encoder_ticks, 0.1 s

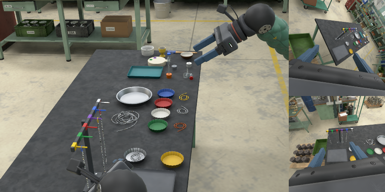R joints 71 47 -39 131 -113 81 30, 674 -123 578, 68 50 -54, 64 -76 10, 79. L joints 11 54 26 144 -108 87 46, 554 400 471, 78 -32 -54, -10 -91 39, 110. Torso joints 740. Camera 0 780 1050, 63 -61 -48, -72 -69 -5
2858,2582,1603,3543,761,2971,2393,79,2179,2662,2341,3684,822,3043,2574,110,740

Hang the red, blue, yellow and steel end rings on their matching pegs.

2822,2562,1577,3508,702,2934,2381,73,2179,2662,2341,3684,822,3043,2574,110,740
